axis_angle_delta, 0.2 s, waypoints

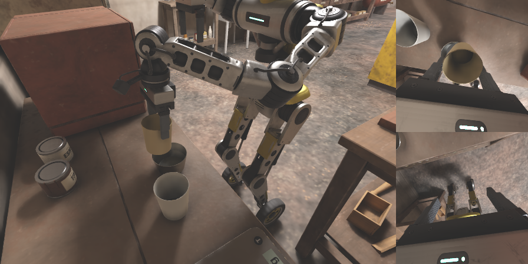R 334 -72 286, 0 0 -100, 0 -100 0, 110. L 569 168 143, 9 0 -100, 0 -100 0, 77. Camera 698 629 484, -37 -69 -62, -87 49 -3

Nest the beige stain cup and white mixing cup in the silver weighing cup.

right position: 0.0 0.0 0.0
left position: -1.2 1.6 -0.5; rotation: 0.06 1.00 -0.05 0.7; gripper: 7.3
